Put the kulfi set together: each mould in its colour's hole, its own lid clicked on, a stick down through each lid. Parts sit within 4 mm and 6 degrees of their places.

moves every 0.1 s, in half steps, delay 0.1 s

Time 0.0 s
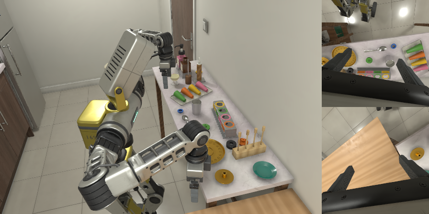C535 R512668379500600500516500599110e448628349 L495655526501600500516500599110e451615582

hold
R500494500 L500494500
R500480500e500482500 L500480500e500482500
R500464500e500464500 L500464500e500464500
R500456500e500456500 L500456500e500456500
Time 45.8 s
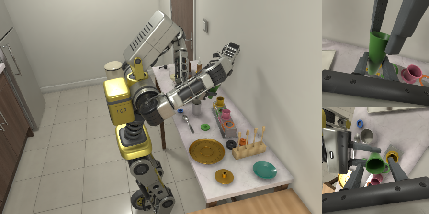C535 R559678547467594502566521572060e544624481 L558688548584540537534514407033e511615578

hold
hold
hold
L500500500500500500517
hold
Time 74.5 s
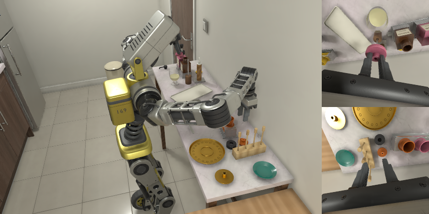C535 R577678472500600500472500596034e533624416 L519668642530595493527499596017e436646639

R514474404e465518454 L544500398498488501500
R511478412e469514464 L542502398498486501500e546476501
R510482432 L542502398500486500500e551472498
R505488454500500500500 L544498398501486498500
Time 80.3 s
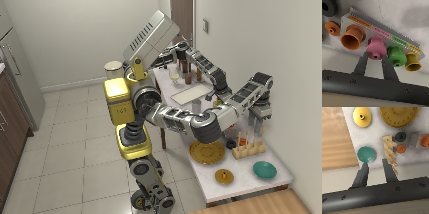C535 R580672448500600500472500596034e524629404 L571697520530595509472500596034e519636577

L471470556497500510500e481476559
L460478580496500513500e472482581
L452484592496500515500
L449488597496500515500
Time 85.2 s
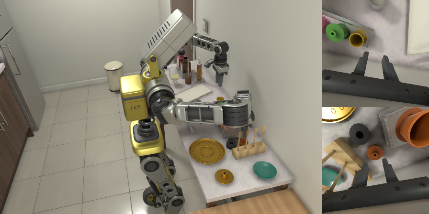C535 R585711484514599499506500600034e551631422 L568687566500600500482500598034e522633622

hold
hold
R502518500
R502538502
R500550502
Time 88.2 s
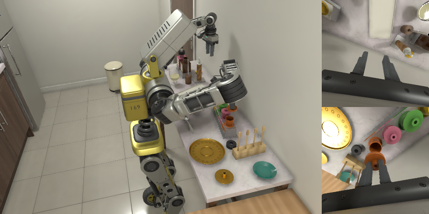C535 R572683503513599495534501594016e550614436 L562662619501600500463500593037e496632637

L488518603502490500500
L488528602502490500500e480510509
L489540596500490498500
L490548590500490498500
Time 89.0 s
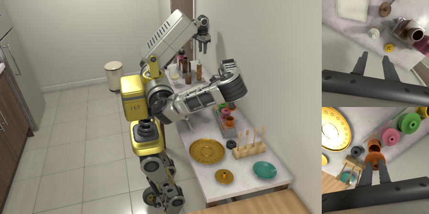C535 R571683504513599495534500594016e551614437 L557678659502600501448500585037e488640641

L492588556502488498500
L495590554500488498500e506520501
L495588552500490500500e515520497
L496582546502492500500e521522496
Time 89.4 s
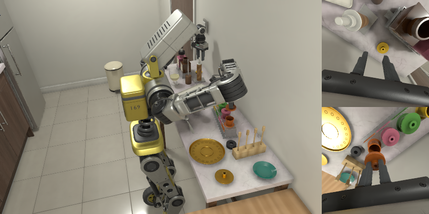C535 R571683504513599495534500594016e551613437 L556697672503600502441500581037e488645642

L496562536502492498500e515518497
L496540524
L498518512
hold
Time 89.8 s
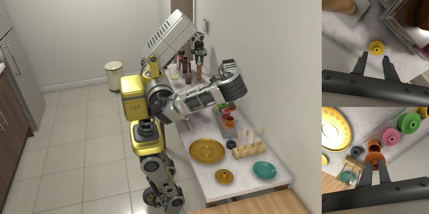C535 R571683504513599495534500594016e551614437 L555711680503600502437500578037e492649641

L502500500
L500500500
R500502500
R500518500
R500538500
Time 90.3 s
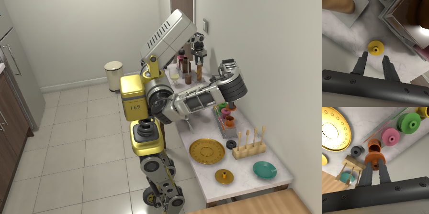C535 R571683504513599495534500594016e551614437 L555712680503600503437500578037e492649641

R500556500
R500564500
R500554500
R500536500
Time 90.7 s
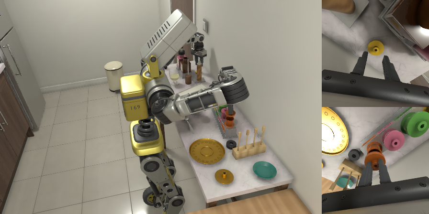C535 R571694504513599495534500594016e554618438 L555712680503600503437500578037e492649641

R500522500
R500518500
R500518500e503502505
R502520500e503502505
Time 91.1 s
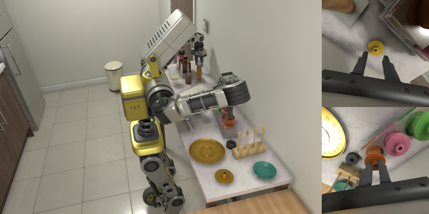C535 R571700504513599495534500594016e555621439 L555712680503600503437500578037e492649641

R502522498
R502528498
R502530498
hold
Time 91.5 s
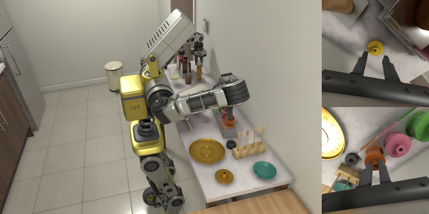C535 R571701504514599495534500594016e555621440 L555711680503600503437500578037e492649641

R501518496
R501504496
R500492498
R498482500
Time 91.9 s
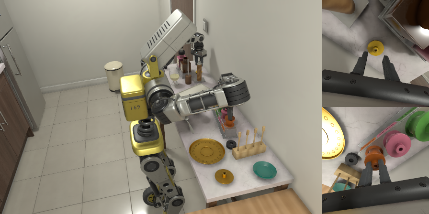C535 R571701504513599495534500594016e555621439 L555712680503600503437500578037e492649641

R498482500
R500492500
hold
hold
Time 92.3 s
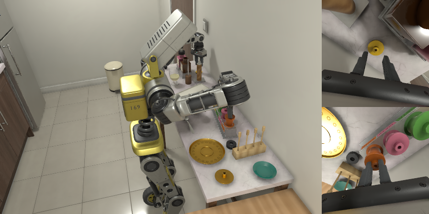C535 R571698504513599495534500594016e555620439 L555711680503600503437500578037e492649641

L500518502500498500500
L500538502
L500550502
R500502500 L500548502
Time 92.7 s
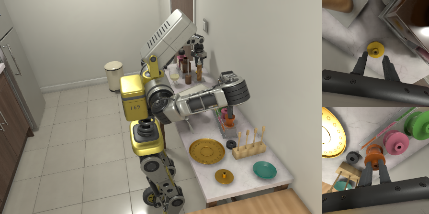C535 R571698504513599495534500594016e555620439 L555717681503600503436500577037e493651641

R500508500 L500538500
R500514500 L500526500
R500512500 L500512500
hold
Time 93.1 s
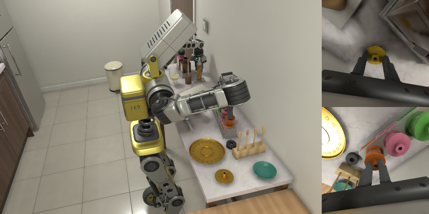C535 R571700504513599495534500594016e555621439 L555724681503600503436500577036e495654640

R500500500
R500500500500500500518 L500502500500500502463
hold
L500502500500500500500
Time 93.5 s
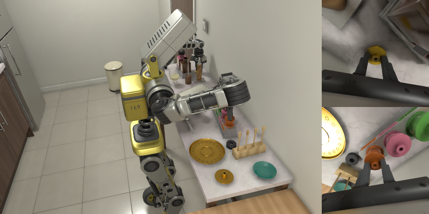C535 R571700504513599495534500594034e555621439 L555724681502600502436500577017e495654640

hold
R500496500 L500498500
R502480500 L500480500
R505462495500500498500 L500454500
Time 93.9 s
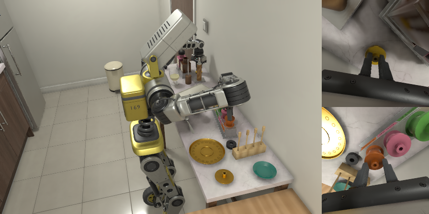C535 R571700504513599495534500594034e555621439 L555723681502600502436500577016e495654640

R518450477499500494500 L500424500
R536450458497500491496e476478465 L500404498
R555458441496498489500 L502398486
R566470426496498489500 L505400470
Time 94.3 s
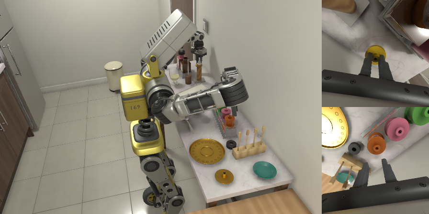C535 R577689498518598494534500594030e552617434 L555706680503600503436500577016e492649641

R571480419496498489500 L504402456498500502500e487468502
R573486419494500487500 L506404444e490468500
R571488421494500487500 L507410436e490470498
R563490428496498489500 L508414430
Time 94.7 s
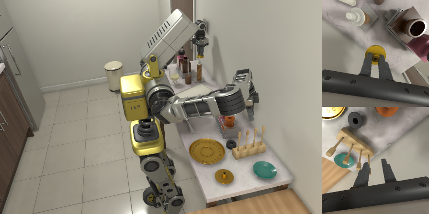C535 R592685481527596491533500594030e547619423 L556685670503600502436500577016e489642641

R548492443497498491500 L509418424
R533494461497500493500 L510424419
R517498483 L509436412498500502500
L508446406
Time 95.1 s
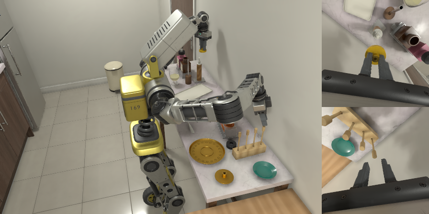C535 R602683470532594489532500595030e543622417 L558668653502600502436500577016e489637641

L512456398e516476491
L512466395500500502500e518476489
L511478392e522480488
L511488390498500502500e527484486
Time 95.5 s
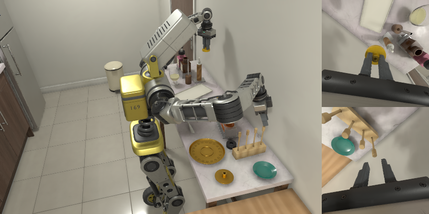C535 R602683470532594489532500595030e544621417 L560659631502600502436499577016e492632639

R500500500 L511494388e533484483
L511500388e536484482
L511506388e538484478
L511512390e541484475
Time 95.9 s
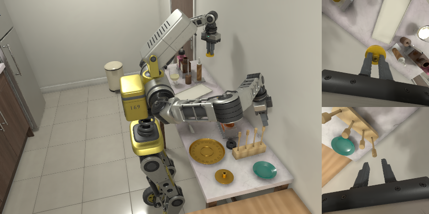C535 R602683470532594489532500595030e544621417 L562658607501600502436499577016e499629635

L513520391
L513526393498500502500
L510534394
L510540398
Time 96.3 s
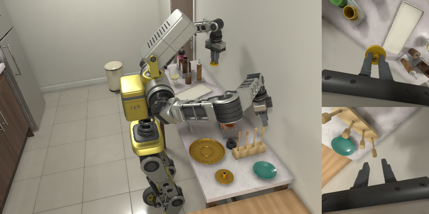C535 R602684470532594489532500595030e544621417 L565663584500600501436499577016e509626629

L511548400e550496458
L511554404
L510558410498498500500
L508558418
